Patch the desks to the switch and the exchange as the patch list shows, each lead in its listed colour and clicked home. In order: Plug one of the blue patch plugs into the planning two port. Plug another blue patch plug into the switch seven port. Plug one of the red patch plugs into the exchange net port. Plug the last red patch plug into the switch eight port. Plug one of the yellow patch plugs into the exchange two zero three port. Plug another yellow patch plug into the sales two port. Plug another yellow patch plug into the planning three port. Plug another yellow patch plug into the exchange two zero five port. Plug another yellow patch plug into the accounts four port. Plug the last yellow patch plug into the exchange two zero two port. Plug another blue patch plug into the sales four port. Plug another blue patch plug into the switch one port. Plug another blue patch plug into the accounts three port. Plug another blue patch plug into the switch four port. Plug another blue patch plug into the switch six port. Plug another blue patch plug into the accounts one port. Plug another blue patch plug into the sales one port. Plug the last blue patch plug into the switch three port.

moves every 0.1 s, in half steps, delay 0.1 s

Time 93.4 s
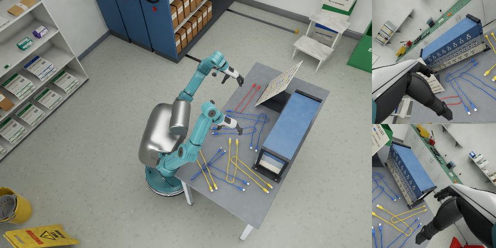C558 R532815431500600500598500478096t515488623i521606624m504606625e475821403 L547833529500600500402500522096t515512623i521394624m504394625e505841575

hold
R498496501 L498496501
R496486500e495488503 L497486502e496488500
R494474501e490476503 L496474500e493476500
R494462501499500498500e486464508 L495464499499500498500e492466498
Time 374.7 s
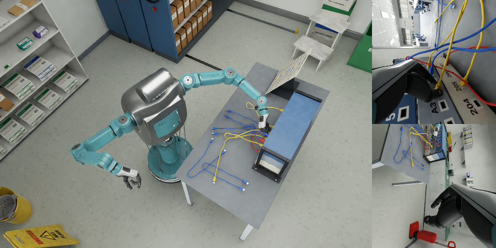C558 R402836364509582444599500515015t515526624i515568626m506544574e319828414 L607898470557571459556504583006t517468624i517441626m507455563e545845555

L482488513t500503500i500497500
L462476526t499507500i499492500m500501505
L448464539t498505500i499493500m500501504
L441458541t498503500i499495500m500501508
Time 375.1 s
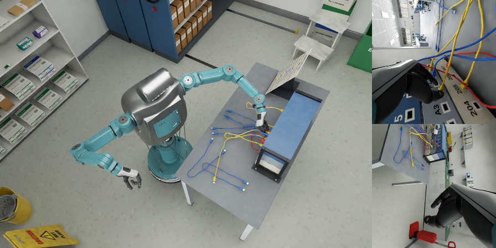C558 R402836364509582444599500515015t515526624i515568626m506544574e319828414 L601893475557571459555504583014t517474624i516434626m507456566e543840564

L436450541m500500504
L433442541t499499500i499500500m500499504
L435432535501498502500m500500502
L438424529503496505500m500500502
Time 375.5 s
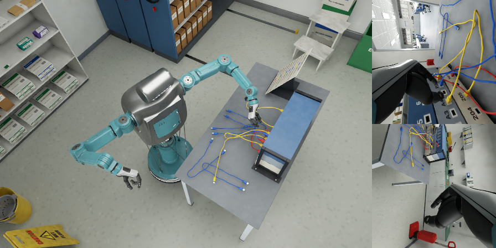C558 R402836364509582444599500515015t515526624i515568626m506544574e319828414 L587881483557571460554504584015t515474624i515433626m507456571e535832579

L445416517507494508500m500500502
L452410509507492508500m500500502
L456408504507488508500
L456410504508488509500m500500502e496496505
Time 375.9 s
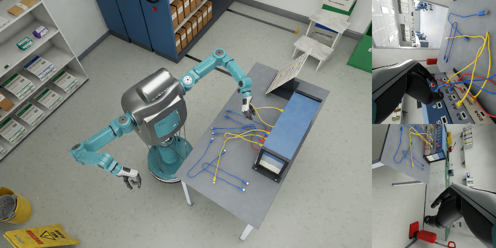C558 R402836364509583444599500515015t515526624i515568626m506544574e319828414 L576862486556576467549502587014t515474624i515433626m507456573e530827585

L459414505508488509500e502502499
L461420504505490509500e504502495
L464428505504492507500
L468436505506492506500
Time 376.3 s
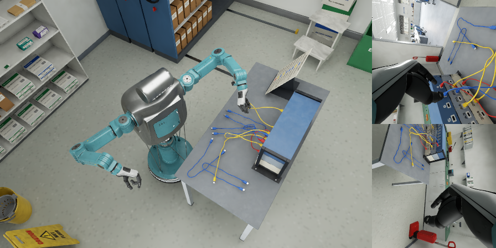C558 R402836364509583444599500515015t515526624i515568626m506544574e319828414 L567845488554580474542501591014t515474624i515433626m507456574e531827584

L474444503
L479456503502496503500
L487474501
hold
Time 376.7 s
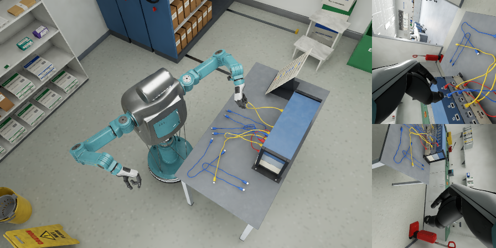C558 R402836364509582444599500515015t515526624i515568626m506544574e319828414 L563836489553582478539500592014t515474624i515433626m507456574e533828581

hold
hold
hold
B500504500
B499511500
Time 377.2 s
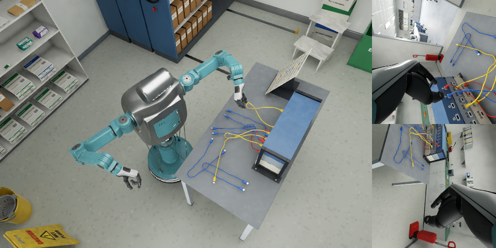C558 R402836364509583444599500515015t515526624i515568626m506544574e320828415 L563836489553582478539500592014t515474624i515433626m507456574e534828582

B499519500
B498527500
B498534499
B498540499
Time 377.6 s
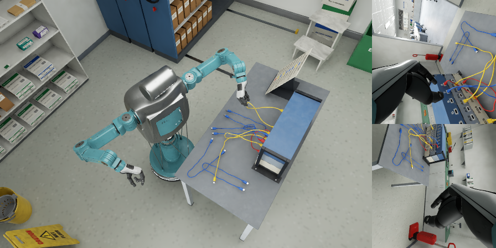C558 R409836370509583444599499515015t515526624i515568626m506544574e328828422 L570836495553582478539500592014t515474624i515433626m507456574e542828589

B497546499
B497552500
B497557500
B496561499
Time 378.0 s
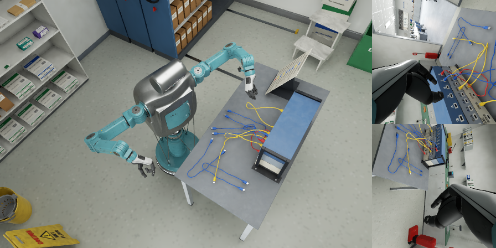C558 R425836384509583444599499515015t515526624i515568626m506544574e345828437 L586836509553582478539500592014t515474624i515433626m507456574e559828604

B496564499
B496567499
B496569499
B496569499
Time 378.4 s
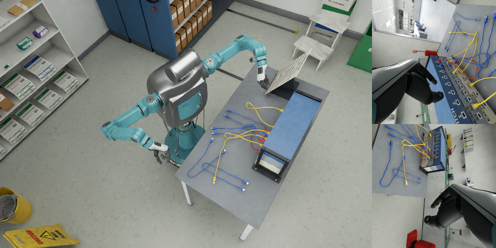C558 R446836404508583444599500514015t515526624i515568626m506544574e367828457 L608836527553582477539500592014t515474624i515433626m507456574e582828623

B496569499
B496568499
B496567499
B496564499
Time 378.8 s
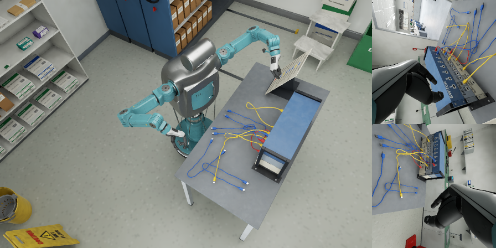C558 R469836424508582444599500514015t515526624i515568626m506544574e390828478 L631836547552582477540500592014t515474624i515433626m507456574e605828643

B497560499
B497556499
B497552499
B497546499
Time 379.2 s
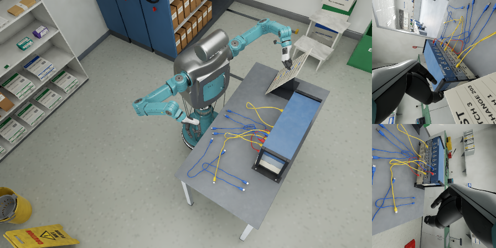C558 R489836441508582444599500514015t515526624i515568626m506544574e409828495 L651836564552582477540500592014t515474624i515433626m507456574e625828659

B498539500
B498533500
B498526500
B499518499
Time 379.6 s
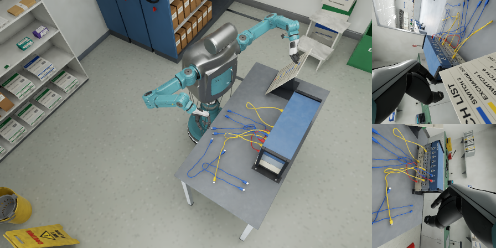C558 R501836452508582444599500513015t515526624i515568626m506544574e420828505 L664836575552582477540500592014t515474624i515433626m507456574e636828669

B499510500
hold
hold
hold
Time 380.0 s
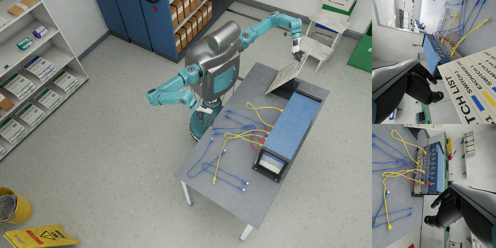C558 R504836455508582444599500513015t515526624i515568626m506544574e422828506 L666836578552582477540500592014t515474624i515433626m507456574e638828671

hold
hold
hold
hold
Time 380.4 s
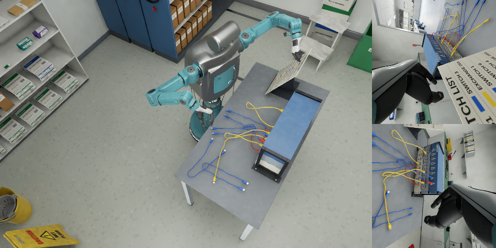C558 R504836455508583444599500514015t515526624i515568626m506544574e422828506 L666836577552582477540500592014t515474624i515433626m507456574e638828671

R503522485500502500500
R506546466497504499500
R508564454496508500500
R507570448495510499500
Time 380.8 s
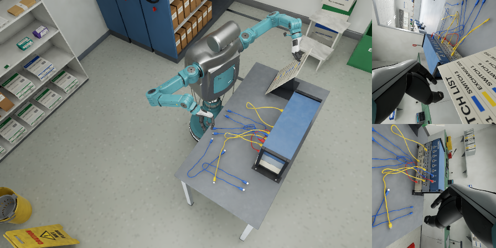C558 R505844449506582443599500510015t515526624i515568626m506544574e422829506 L666836577552582477540500592014t515474624i515433626m507456574e638828671

R509578444493512500500
R511584438493512500500
R513588437493512500500
R513588437493512500500
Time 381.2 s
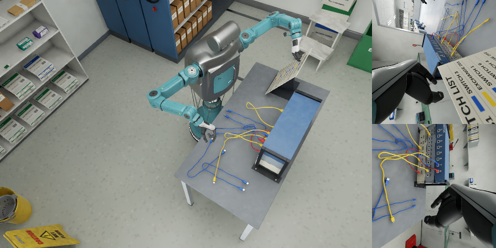C558 R507861436501579439600500502015t515526624i515568626m506544574e424831503 L666836577552582477540500592014t515474624i515433626m507456574e638828671

R511586438491512501500
R511586438491512501500
R513586437493514500500
R513586437493514500500
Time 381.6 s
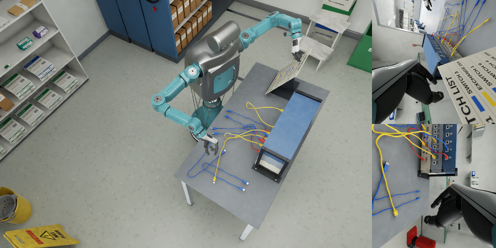C558 R509880423495576435600500492015t515526624i515568626m506544574e430835497 L666836577552582477540500592014t515474624i515433626m507456574e638828671

R513588437491512501500
R512588440491512501500
R511588447494512501500e549534469
R509584456494510501500e548536475
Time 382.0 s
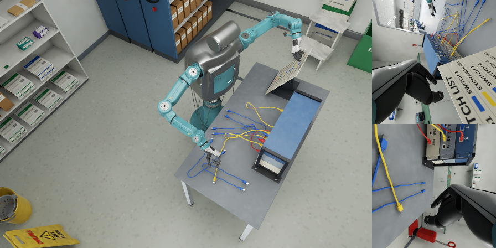C558 R511899410489573432599500484015t515526624i515568626m506544574e440843490 L666836577552582477540500592014t515474624i515433626m507456574e638828671

R509576463494508501500
R506572474496508500500
R504562484
R502554492
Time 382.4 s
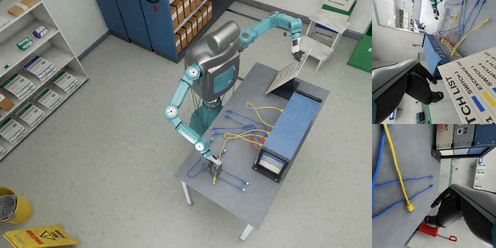C558 R512914404485571431598500479015t515526624i515568626m506544574e448851488 L666836577552582477540500592014t515474624i515433626m507456574e638827671

R501530497
R500510500
hold
hold
R499512498497502490500
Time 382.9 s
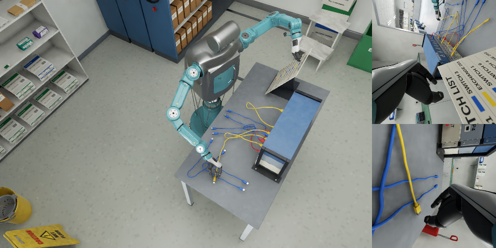C558 R512918404485571431598500479015t515526624i515568626m506544574e449853488 L666836577552582477540500592014t515474624i515433626m507456574e638827671

R500522500493502479500
R500524500492502477500
R497522499493502483500
R497524499497502490500
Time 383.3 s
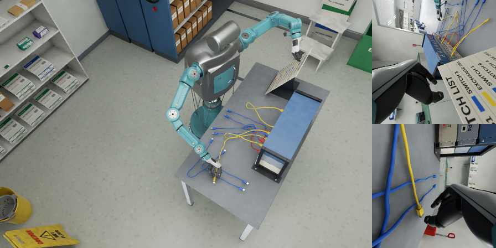C558 R512921404493569428596486478015t515526624i515568626m506544574e448862492 L666836577552582477540500592014t515474624i515433626m507456574e638827671

R497524499
R500522500
R500518500
hold
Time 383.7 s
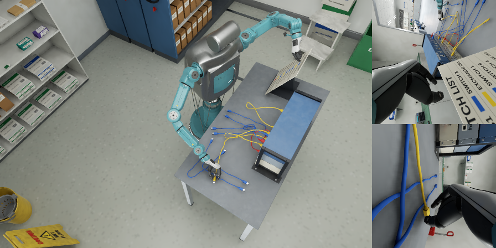C558 R512926404494569427596483477015t515526624i515568626m506544574e450866493 L666836577552582477540500592014t515474624i515433626m507456574e638827671

R500504500
hold
hold
Rt501503500i500496500
Rt500505500i500493500
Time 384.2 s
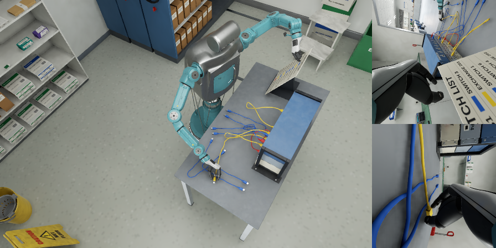C558 R512927404494568427596484477014t514527624i515567626m506544574e450867493 L666836577552582477540500592014t515474624i515433626m507456574e638827671

Rt501505500
Rt501505500i501493500
R500500500t501505500i501493500
Rt500504500i501493500
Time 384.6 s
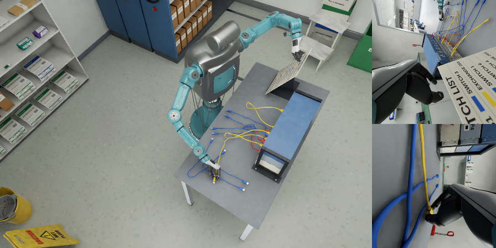C558 R512927404494568427596484477005t515532625i516560626m506544574e450867493 L666836577552582477540500592014t515474624i515433626m507456574e638827671

Rt501505499i501493498
Rt502515495i503483493m500500498
Rt503525489i505474487m500500497
Rt503528488i505473486
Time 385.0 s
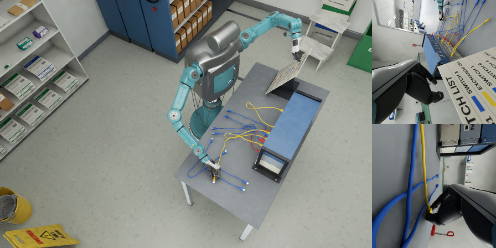C558 R512927404494568427596484477003t515533624i516557626m506544573e450867493 L666836577552582477540500592014t515474624i515433626m507456574e638827671

Rt503529487i505472486m500500497
Rm500500497
R500502500t504529488m500500497
Rm500500497
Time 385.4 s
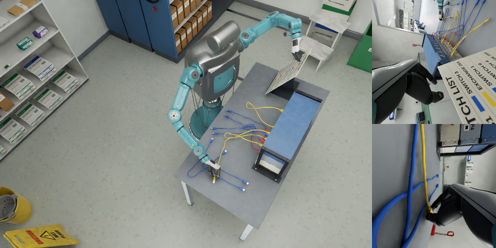C558 R512928404494568427596484477002t514534624i516557626m506544569e450867493 L666836577552582477540500592014t515474624i515433626m507456574e638827671

hold
R500500500m500500497
hold
Rt505528488m500500497
hold
Rm500501497
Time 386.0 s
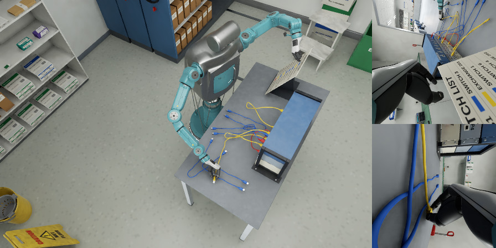C558 R512928404494568427596484477002t514533624i516557626m506544564e450867493 L666836577552582477540500592014t515474624i515433626m507456574e638827671

hold
R500496500
R500476500
R500452500
R499436503
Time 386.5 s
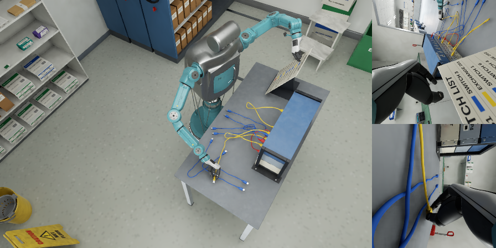C558 R512924404494568427596483477003t515533624i516557626m506545563e448864493 L666836577552582477540500592014t515474624i515433626m507456574e638827671

R500426504
R500414507500500500500
R499404510
R498396513
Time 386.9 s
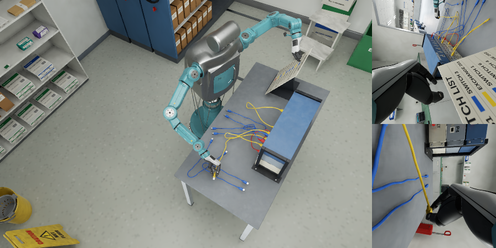C558 R512907405494568427596483477003t515533624i516557626m506545563e441852492 L666836577552582477540500592014t515474624i515433626m507456574e638827671

R502394515
R505394518500498500500
R507396521500496500500
R509396525500492500500
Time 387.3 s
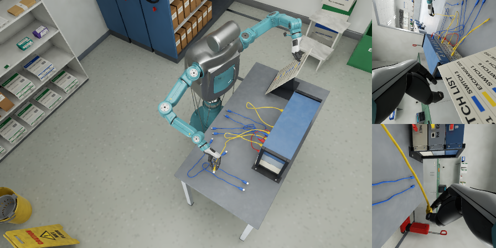C558 R512885408495568427596483478003t515533624i516557626m506545563e436842493 L666836577552582477540500592014t515474624i515433626m507456574e638827671

R512396530501490502500
R516400537501488502500
R522406543501486502500
R530412552501482502500
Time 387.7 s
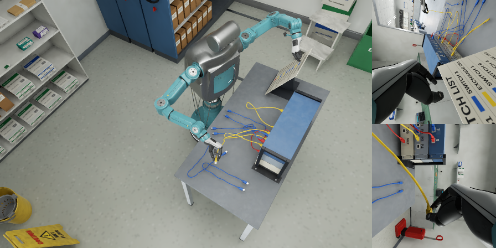C558 R515863415500568427598485485003t515533624i516557626m506545563e433836494 L666836577552582477540500592014t515474624i515433626m507456574e638827671

R537422560501480502500
R543438570499478503500
R551452577500476504500t506528488
R557472583500474504500
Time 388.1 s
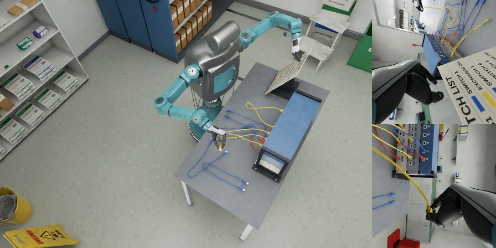C558 R524848429509568427599487500003t515533624i516557626m506545563e434834494 L666836577552582477540500592014t515474624i515433626m507456574e638827671

R559486586502474503500
R559496586501474502500e518494487
R561500587499474503500
R563506586499474503500
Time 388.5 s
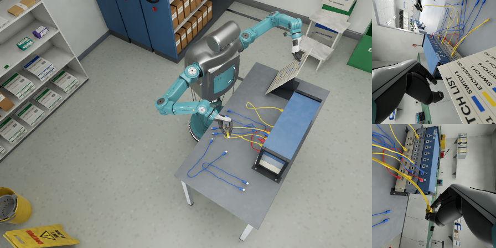C558 R537845447521569430598489519003t516533624i516557626m506545563e438833491 L666836577552582477540500592014t515474624i515433626m507456574e638828671

R562510584500472504500
R562512584500472504500
R562514584499472503500
R562518584499474503500
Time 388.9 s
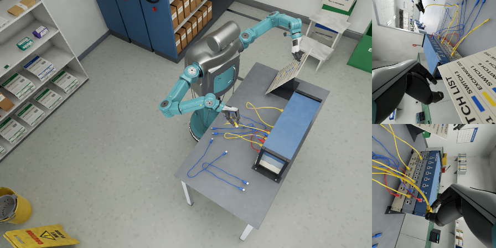C558 R551847466532569435592492538003t516533624i516557626m506545563e447836486 L666836577552582477540500592014t515474624i515433626m507456574e638827671

R561522582500474504500
R563524581499474503500
R563528581499474503500e566512478
R562530580499474503500
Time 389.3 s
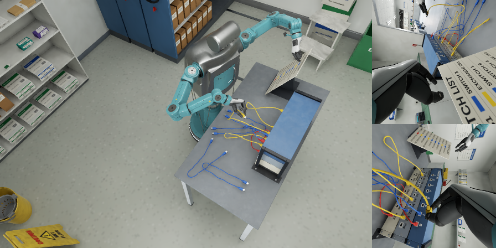C558 R564852484542569442584495555003t516533624i516557626m506545563e460839480 L666836577552582477540500592014t515474624i515433626m507456574e638827671

R564530579499476503500
R564536576499478503500
R564542572499478503500
R565550564498478501500
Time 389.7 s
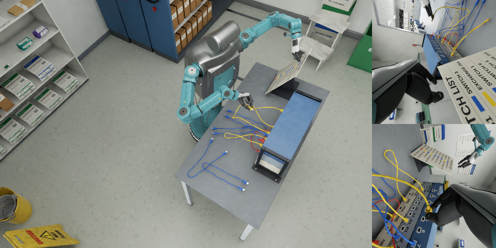C558 R578859500550570449573497568003t516533624i516557626m506545563e477844478 L666836577552582477540500592014t515474624i515433626m507456574e638827671

R568556558498480501500
R569564548498482501500
R569572536498484501500
R568578526500486500500
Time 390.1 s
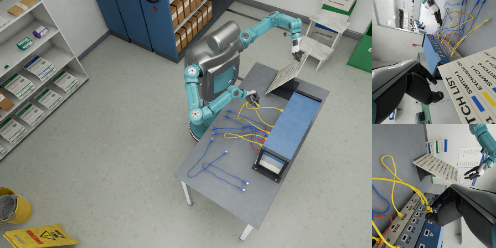C558 R593872512556570455563499578003t516533624i516557626m506545563e493852481 L666836577552582477540500592014t515474624i515433626m507456574e638827671

R566582515500488500500
R565584504
R564586498
R559586489
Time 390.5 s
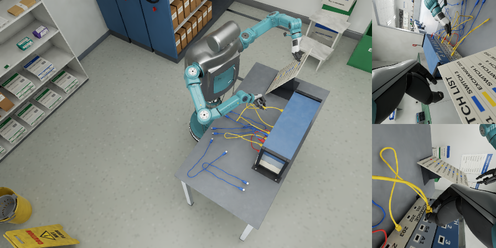C558 R607889515558570459557500582003t516533624i516557626m506545563e503861486 L666836577552582477540500592014t515474624i515433626m507456574e638827671

R554584485e537526525
R547578482
R541570479t503529488
R534560478
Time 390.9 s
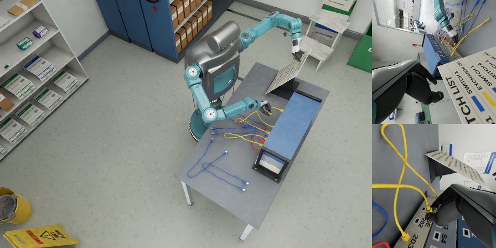C558 R619907513558570459557500582003t516533624i516557626m506545563e511865491 L666836577552582477540500592014t515474624i515433626m507456574e638828671

R529550479
R524544482
R519536485
R511520491
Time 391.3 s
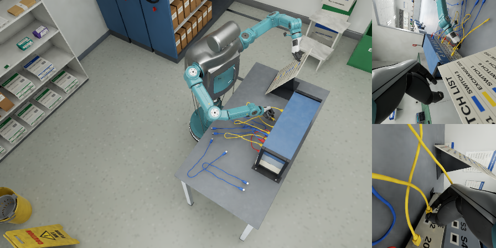C558 R625917509559570459557500582003t516533624i516557626m506545563e516867495 L666836577552582477540500592014t515474624i515433626m507456574e638828671

hold
hold
R500500500
hold
R504500500
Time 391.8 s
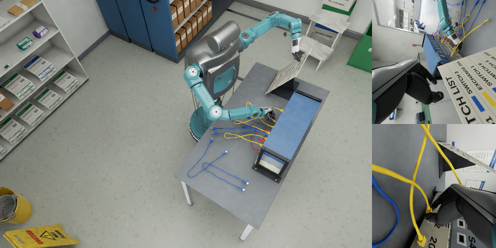C558 R626919508559570459558500582003t516533624i516557626m506545563e517867495 L666836577552582477540500592014t515474624i515433626m507456574e638828671

R508498498
R510498497
R508498498
R510498497
